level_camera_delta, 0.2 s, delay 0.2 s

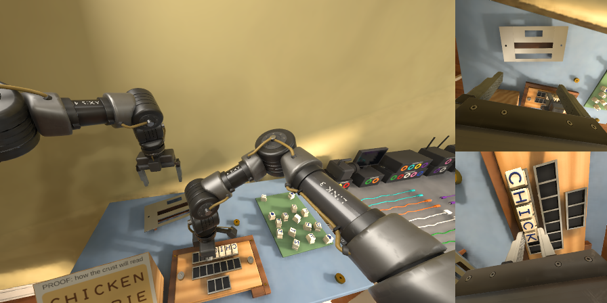R -69 605 270, 0 100 0, 19 0 -98, 28. L -240 396 421, 0 100 0, 98 0 19, 110. Base. Camera 659, 0 54 84, 100 0 0

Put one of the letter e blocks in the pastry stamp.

R547463521500505500500 B500500500
